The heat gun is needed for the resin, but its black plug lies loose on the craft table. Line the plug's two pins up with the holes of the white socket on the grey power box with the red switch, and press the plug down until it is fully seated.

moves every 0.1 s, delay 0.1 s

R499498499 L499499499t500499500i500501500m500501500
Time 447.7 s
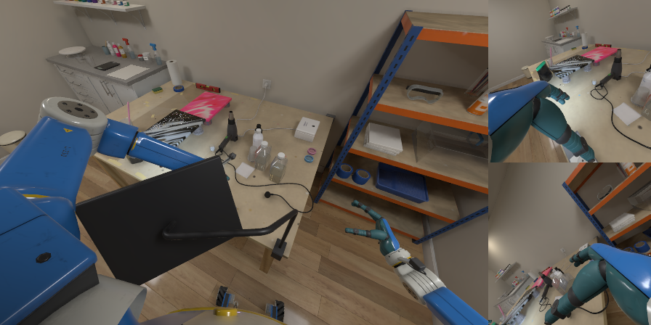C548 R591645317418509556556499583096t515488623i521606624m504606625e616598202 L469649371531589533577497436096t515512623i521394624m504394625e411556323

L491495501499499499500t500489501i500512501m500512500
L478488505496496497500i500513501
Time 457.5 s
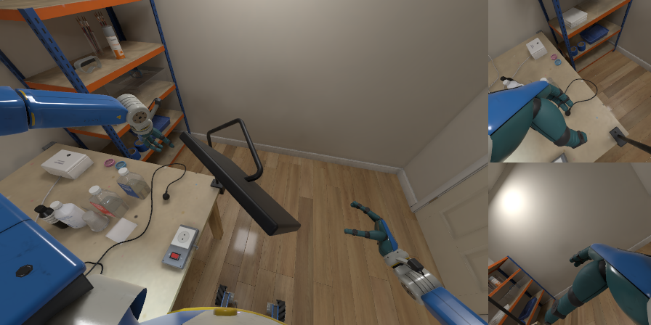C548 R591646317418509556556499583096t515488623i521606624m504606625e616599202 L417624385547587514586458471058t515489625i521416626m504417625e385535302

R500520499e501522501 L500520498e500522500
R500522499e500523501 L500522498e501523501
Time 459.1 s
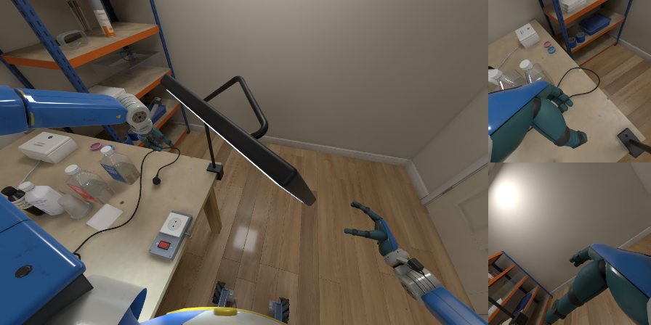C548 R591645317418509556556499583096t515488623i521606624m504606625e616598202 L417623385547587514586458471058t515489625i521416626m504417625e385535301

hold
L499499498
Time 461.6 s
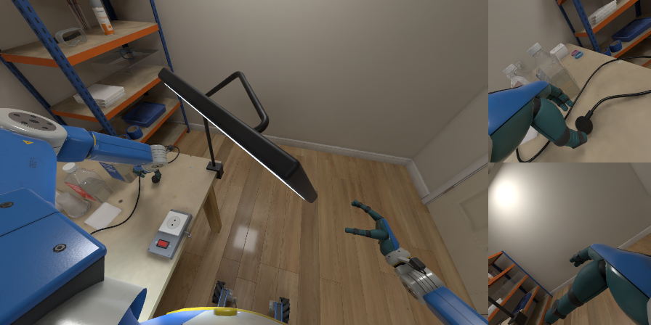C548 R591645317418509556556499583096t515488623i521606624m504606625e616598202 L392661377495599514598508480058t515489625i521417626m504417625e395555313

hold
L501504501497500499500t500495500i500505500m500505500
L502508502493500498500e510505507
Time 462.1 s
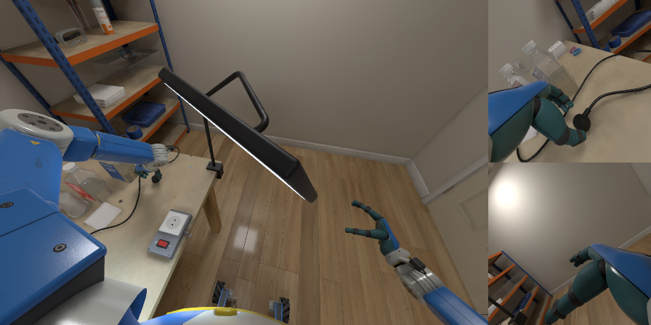C548 R591644317418509556556499583096t515488623i521606624m504606625e617598202 L393664377497600507598504479049t515485625i521421626m504421626e397557315

L501509502495500498500t500496500i500505500m500505500
L501508500497500499500t500496500i500505500m500505500
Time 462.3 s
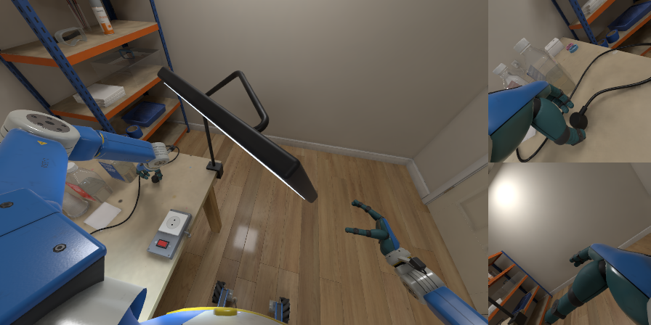C548 R591644317418509556556499583096t515488623i521606624m504606625e616598202 L393666378499600503598502479044t515483625i521424626m504424626e399559315

L500505499t500496500i500506500m500505500
L500502499t500496500i500506500m500505500
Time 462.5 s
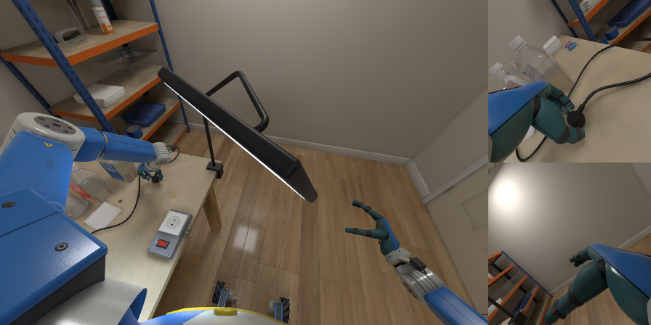C548 R591644317418509556556499583096t515488623i521606624m504606625e616598202 L393668378499600502598501479039t515481625i521427626m504427626e400560316

Lt500496500i500506500m500505500
Lt500495500i500506500m500505500
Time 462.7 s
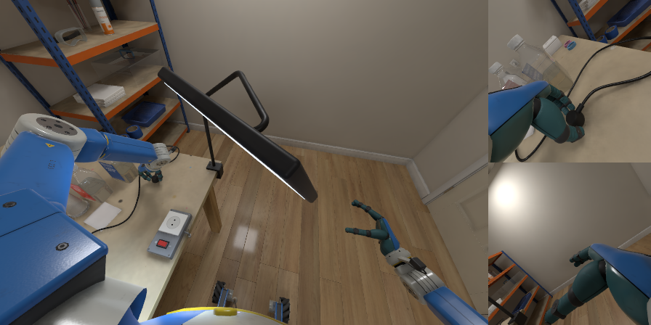C548 R591644317418509556556499583096t515488623i521606624m504606625e616598202 L393668378499600502598501479033t516479625i521431626m504430626e400560316

Lt500495500i500506500m500505500
Lt500495500i500504500m500505500
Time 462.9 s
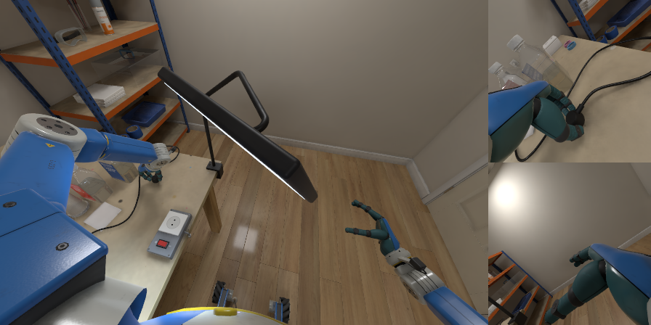C548 R591644317418509556556499583096t515488623i521606624m504606625e616598202 L393668378499600502598501479029t516477625i521433626m504433626e400560316

Lt499500500i500501500m500506500
Lt500496499i500504499m500501499
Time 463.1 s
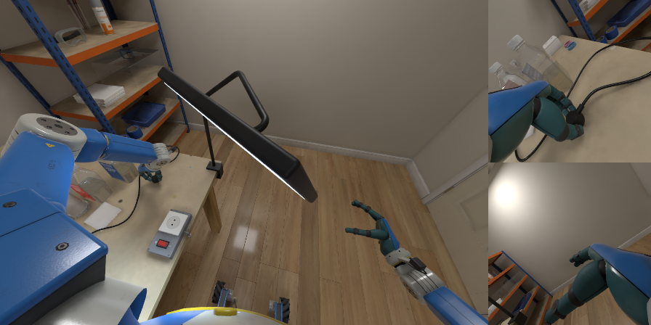C548 R591644317418509556556499583096t515488623i521606624m504606625e616598202 L393668378499600502598501479028t515477625i521433626m504435626e400560316

Lt500489498i500508498m500502499
Lt501485496i500509497m500502498
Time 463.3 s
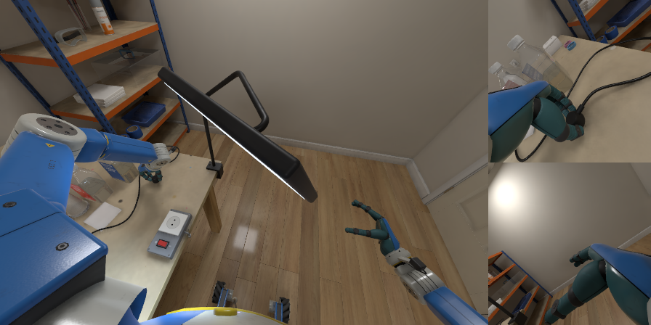C548 R591644317418509556556499583096t515488623i521606624m504606625e616598202 L393668378499600502598501479027t515477625i521434626m504435626e400560316

Lt501486497
Li499509498m500504499
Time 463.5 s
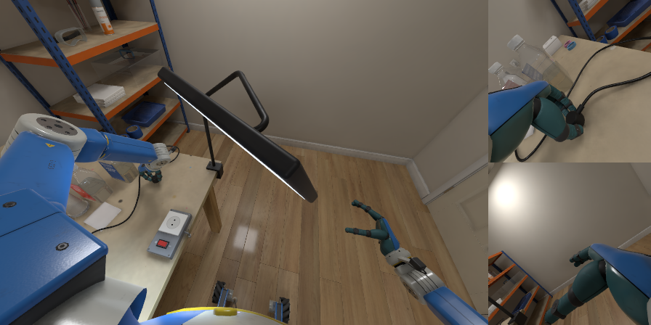C548 R591644317418509556556499583096t515488623i521606624m504606625e616598202 L393668378499600502598501479026t515476624i522434626m504435625e400560316

Lt501487497
Li499510497
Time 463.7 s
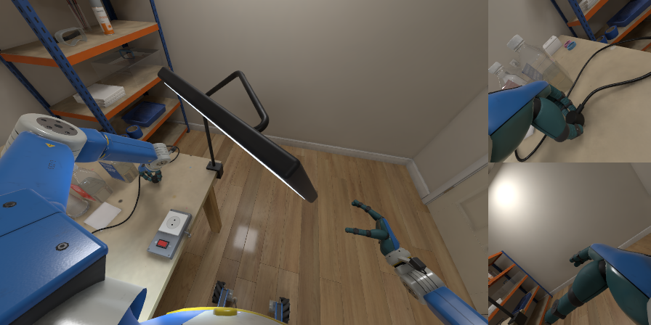C548 R591644317418509556556499583096t515488623i521606624m504606625e616598202 L393668378499600502598501479026t515476625i521434626m504435626e400560316

L500497499t501486497i499511497m500505498
L501489497500498500500
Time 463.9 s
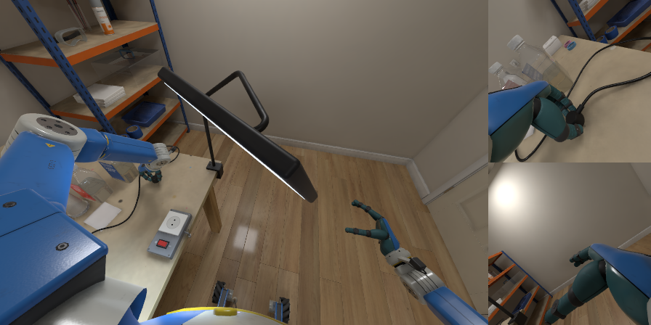C548 R591644317418509556556499583096t515488623i521606624m504606625e616598202 L393668378499600502598501479026t515476625i521435626m504435626e400560316

L503479495500496500500
L506467490500493500500t501485496
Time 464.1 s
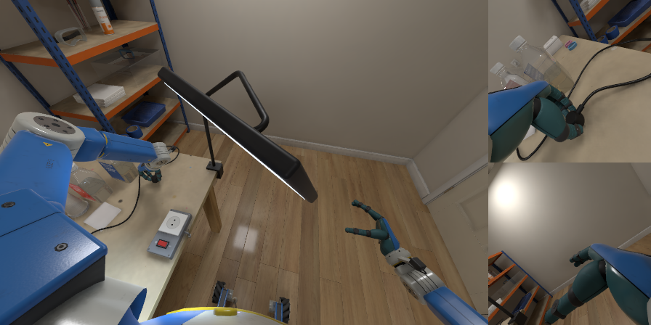C548 R591644317418509556556499583096t515488623i521606624m504606625e617598202 L394664377499600502598501481026t515476625i521435626m504436625e399558315

L509462484500490500500
L514464477500486499500t502483496i500511497
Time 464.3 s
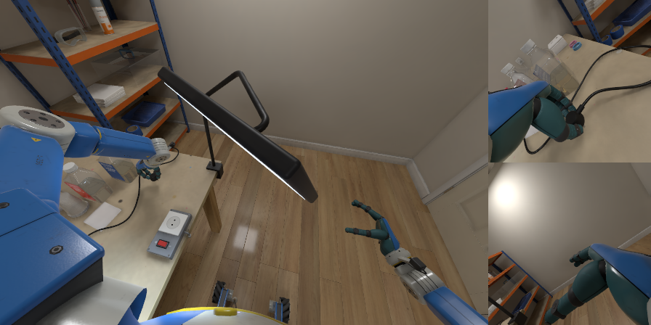C548 R591644317418509556556499583096t515488623i521606624m504606625e617598202 L395658375499600502599501487026t515476624i521435626m504436625e396553314

L519473471499482499500i500512496m501505498
L522484468499480499500
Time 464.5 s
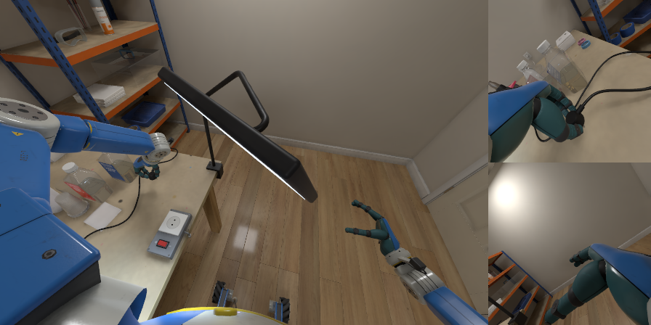C548 R591644317417509556556499583096t515488623i521606624m504606625e617598202 L399652369499600502600501499026t515476624i522435626m504436625e395549313

L523493467499479500500
L522498466499479500500m500505498
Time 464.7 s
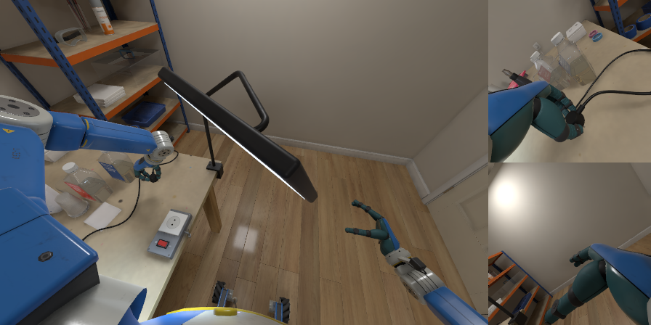C548 R591644317418509556556499583096t515488623i521606624m504606625e616598202 L403650363499600502599500512026t515476625i522435626m504436625e394548313

L523498466500479500500
L522498466500480500500e503500502
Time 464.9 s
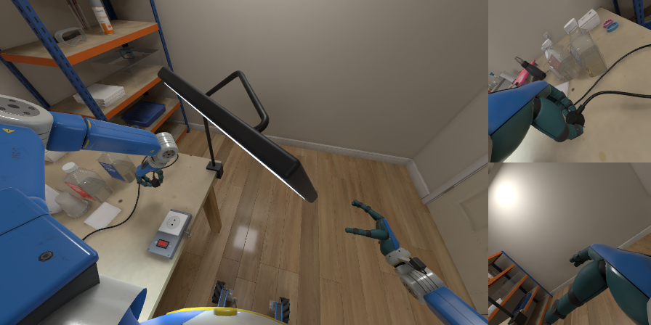C548 R591644317418509556556499583096t515488623i521606624m504606625e616598202 L407650357499600501597500526025t515476625i522436626m504436625e394548313

L522498465500480500500e504499503
L523498465499480499500e501501501
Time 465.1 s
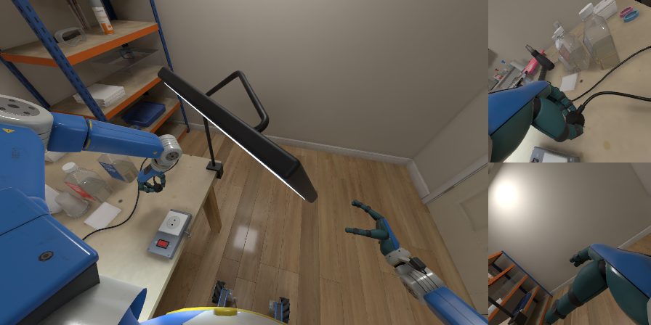C548 R591644317418509556556499583096t515488623i521606624m504606625e617598202 L412650350499600502592500539025t515476625i522436626m504436625e395548313

L522498466499480499500e499503499
L522498466499479499500e499503498
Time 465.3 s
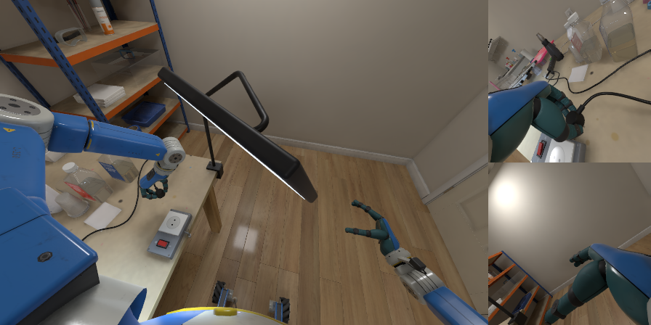C548 R591645317418509556556499583096t515488623i521606624m504606625e616598202 L416650344499600501586500551025t515476625i522436626m504436625e394549313

L522499466499479500500e499503500
L521499467499480500500e499503500
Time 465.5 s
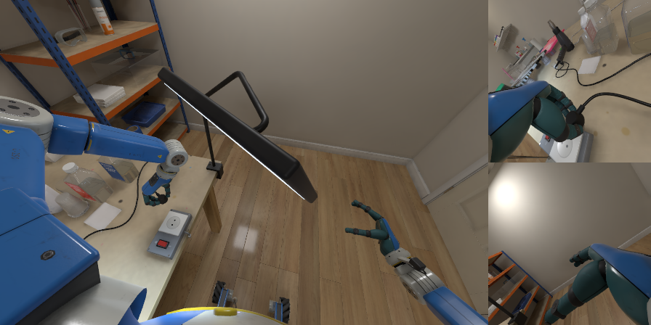C548 R591645317417509556556499583096t515488623i521606624m504606625e616598202 L420650337499600501578500563025t515476625i522436626m504436625e394549313

L521499468500481499500
L519503471500483499500
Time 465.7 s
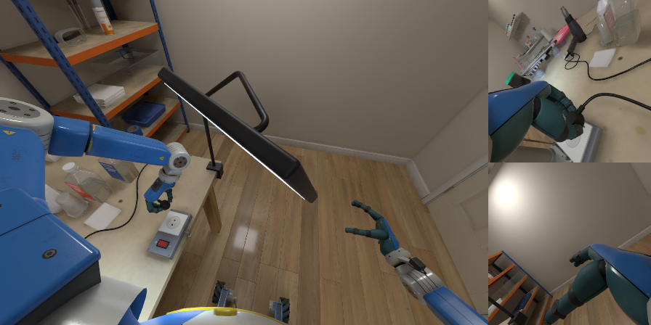C548 R591645317418509556556499583096t515488623i521606624m504606625e616598202 L424650331499600501569500572025t515476625i522436626m504436625e394549312

L516509475500486499500
L511514482499490500500
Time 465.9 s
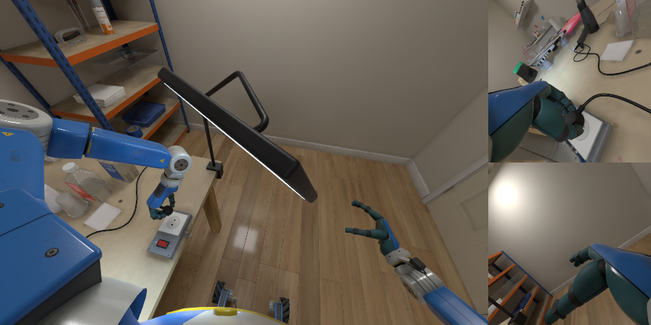C548 R591645318418509556556499583096t515488623i521606624m504606625e616598202 L428652326500600501562500579025t515476625i522436625m504436625e394551312

L507514489500494500500t504482496
L503509494
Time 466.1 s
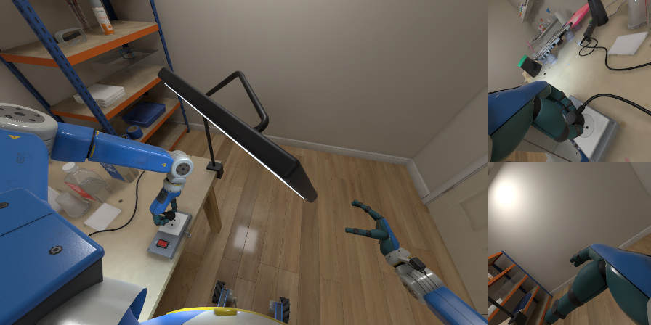C548 R591645317418509556556499583096t515488623i521606624m504606625e616598202 L429655324499600500558500582025t515476625i522436625m504436625e395553313

L501503497500499500500
hold
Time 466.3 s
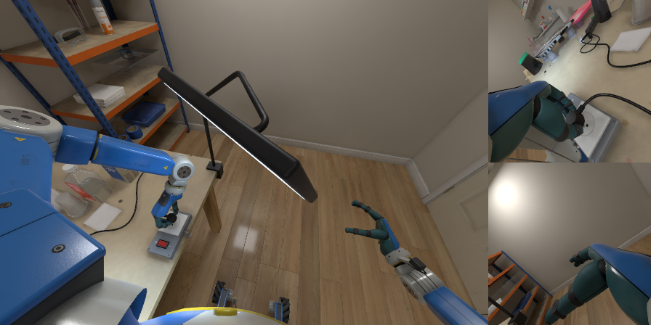C548 R591645317418509556556499583096t515488623i521606624m504606625e616598202 L430656323499600500557500582025t515476625i522436626m504436625e395554313

hold
hold
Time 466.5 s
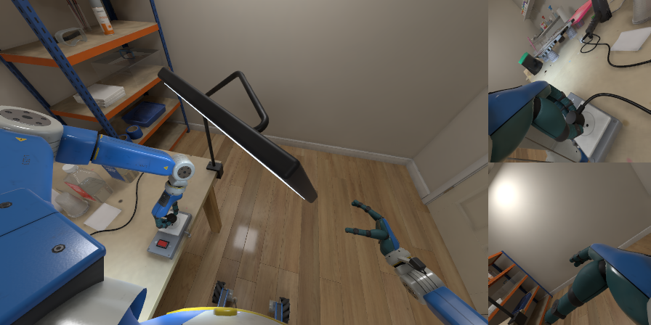C548 R591645317418509556556499583096t515488623i521606624m504606625e616598202 L430656323499600500557500582025t515476625i522435626m504436625e395554313

hold
hold
L499499500
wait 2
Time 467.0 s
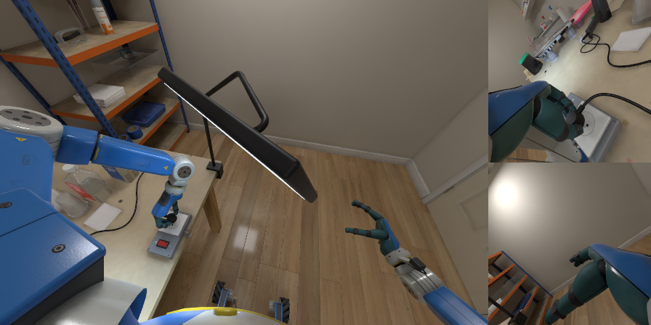C548 R591645317418509556556499583096t515488623i521606624m504606625e616598202 L430656323499600500557500582025t515476625i522435626m504436625e395554313

hold
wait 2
L499500498502497501500
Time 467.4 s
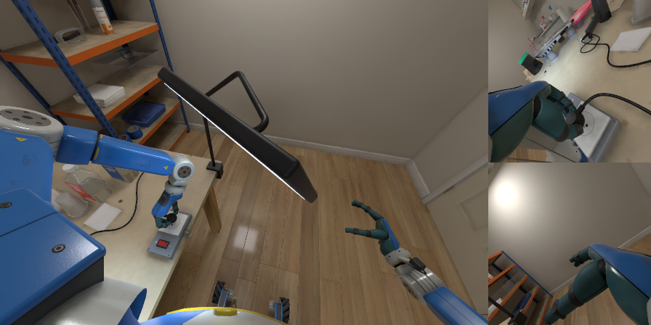C548 R591645317418509556556499583096t515488623i521606624m504606625e616598202 L430656323499600500557500582025t515476625i522435626m504436625e395554313

L498501497503495503500
L498502497
